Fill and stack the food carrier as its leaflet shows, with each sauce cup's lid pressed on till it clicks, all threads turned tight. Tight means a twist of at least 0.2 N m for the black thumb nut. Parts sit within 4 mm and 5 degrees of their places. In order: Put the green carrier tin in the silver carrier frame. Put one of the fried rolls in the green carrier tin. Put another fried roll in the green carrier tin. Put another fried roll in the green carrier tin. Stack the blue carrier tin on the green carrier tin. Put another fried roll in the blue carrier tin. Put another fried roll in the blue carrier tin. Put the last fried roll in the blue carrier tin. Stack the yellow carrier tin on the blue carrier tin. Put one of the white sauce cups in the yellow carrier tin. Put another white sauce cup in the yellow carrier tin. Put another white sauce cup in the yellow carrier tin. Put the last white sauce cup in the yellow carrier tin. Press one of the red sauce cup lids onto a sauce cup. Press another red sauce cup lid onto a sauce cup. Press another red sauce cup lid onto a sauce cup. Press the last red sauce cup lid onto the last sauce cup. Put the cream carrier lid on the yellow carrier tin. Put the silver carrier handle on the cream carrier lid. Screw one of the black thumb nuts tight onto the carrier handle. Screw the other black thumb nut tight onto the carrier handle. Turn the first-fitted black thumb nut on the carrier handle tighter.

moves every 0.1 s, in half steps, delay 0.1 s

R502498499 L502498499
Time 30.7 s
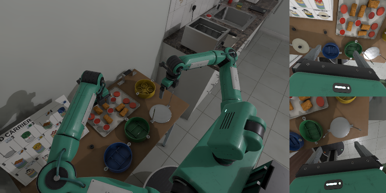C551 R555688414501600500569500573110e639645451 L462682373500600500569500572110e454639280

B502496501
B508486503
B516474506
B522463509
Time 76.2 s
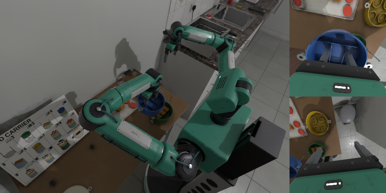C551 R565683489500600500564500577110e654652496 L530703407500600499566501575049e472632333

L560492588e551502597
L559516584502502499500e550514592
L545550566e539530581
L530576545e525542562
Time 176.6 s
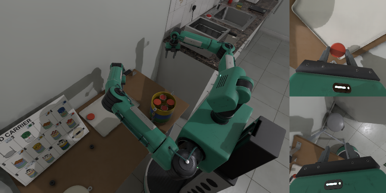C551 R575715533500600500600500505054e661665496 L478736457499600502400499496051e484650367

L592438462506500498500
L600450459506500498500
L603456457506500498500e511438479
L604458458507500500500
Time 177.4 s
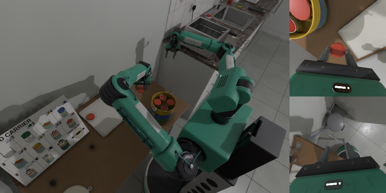C551 R575715533500600500600500505054e661665496 L522716440499599511400500496051e489621356

L602458460507500500500e539448495
L606458457506500498500e545448496
L603468457506500498500
L598488460507500500500
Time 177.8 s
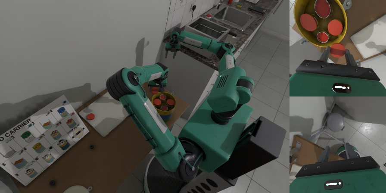C551 R575715533500600500600500505054e661665496 L545707432499599517400500496051e499609354

L579514468
L541538481
L514540492
L502520496
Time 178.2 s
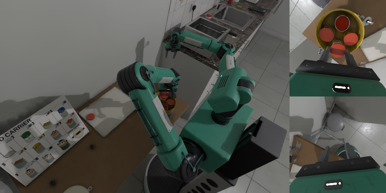C551 R575715533500600500600500505054e660665496 L556714428499598518400500496051e506607359

L500502497
hold
hold
L500500503
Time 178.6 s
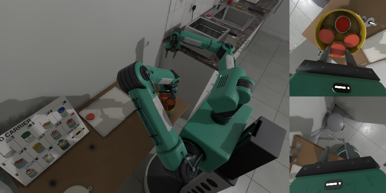C551 R575715533500600500600500505054e660665496 L556714427499598518400500496051e506607359

L498502507503500500500
L498504511
L500506513
L499512508
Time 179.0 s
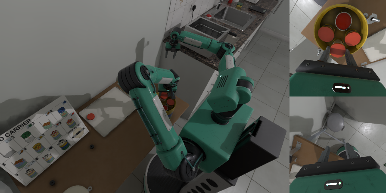C551 R575715533500600500600500505054e660665496 L556715430499598519400500496051e506609361

L500516503
L502518499
L500516497
L500512500
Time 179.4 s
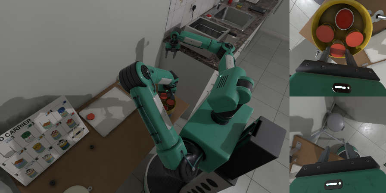C551 R575715533500600500600500505054e660665496 L556719431499598519400500496051e507610363

hold
L500500503
L500500503
L501502502
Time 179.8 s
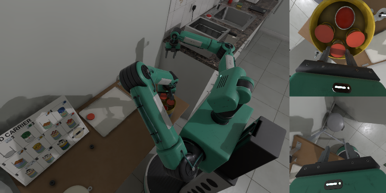C551 R575715533500600500600500505054e660665496 L556720432499598519400500496051e507611364

L500504500
L500506497
L499508496
L501510494
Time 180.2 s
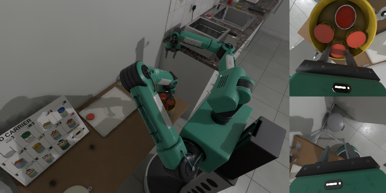C551 R575715533500600500600500505054e660665496 L556721432499598519400500496051e507612365

L502512496
L500512497
L499514496
L499514496
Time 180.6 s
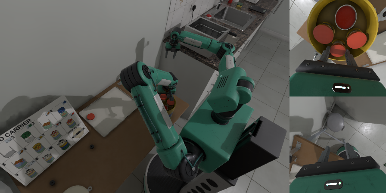C551 R575715533500600500600500505054e660665496 L556722432499598520400500496051e507612365

hold
L501506494
L501500494
L502498496
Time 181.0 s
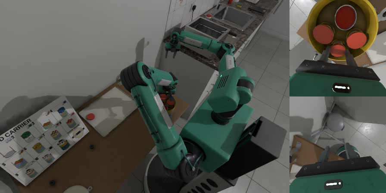C551 R575715533500600500600500505054e660665496 L556722432499598520400500496051e507612365

hold
hold
hold
L500498497500500500513
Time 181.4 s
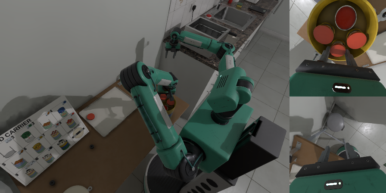C551 R575715533500600500600500505054e660665496 L556722432499598519400500496051e507612365

hold
hold
hold
L499494496
L498466497e496490485
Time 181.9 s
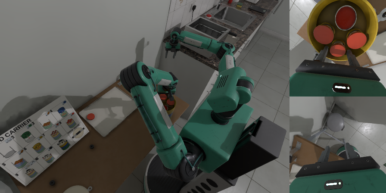C551 R575715533500600500600500505054e660665496 L556722432499598519400500496064e507612365

L489438496e486482468
L456436488497504500500e458490452
L419452479494508499500
L395482474494510499500
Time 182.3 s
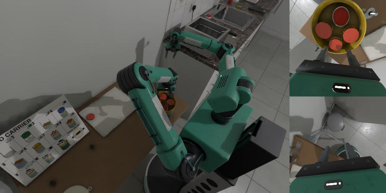C551 R575715533500600500600500505054e660665496 L549711431499598518400500498064e499609354

L385510475496510501500
L385524475496510501500
L385524475496510501500
L384524473494510502500
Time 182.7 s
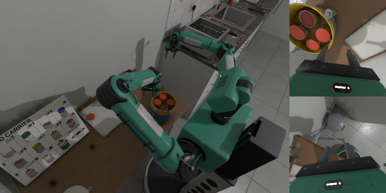C551 R575715533500600500600500505054e661665496 L524713425501599515400500506064e483618341

L384522473494510502500e452538454
L384522473496510501500e457538457
L385522475496510501500e461540459
L384524473494510502500e465542464
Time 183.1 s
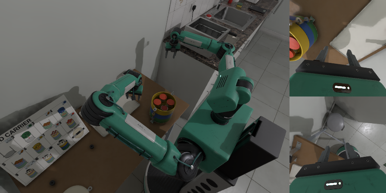C551 R575715533500600500600500505054e661665496 L498719420502599510401501514064e473626331

L385522475494510502500e469542469
L382522474495512504500e473540475
L385522475497512502500e477538477
L385522475497510502500
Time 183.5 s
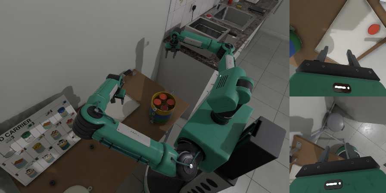C551 R575715533500600500600500505054e661665496 L475723415502600506402500521064e468633325

L384524473494510502500
L384526473494510502500
L389534476497510502500e482556499
L406556479498508504500e481570505
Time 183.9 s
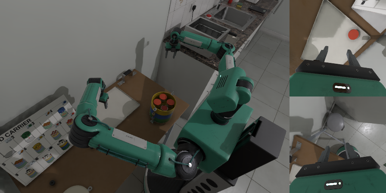C551 R575715533500600500600500505054e661665496 L447730409501600502405501530064e463645321

L425576481497506502500
L457576490
L483560498500502503500
L499534498
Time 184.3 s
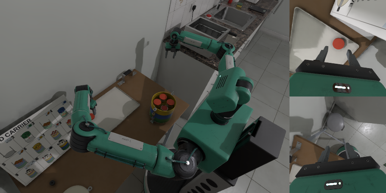C551 R575715533500600500600500505054e661665496 L433746406501600500406501534064e461657323

hold
L500498497
hold
L500502497
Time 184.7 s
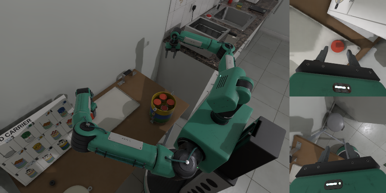C551 R575715533500600500600500505054e661665496 L433748406500600500406500534064e461658323

L500516497
L502528496
L502532496
L500528497
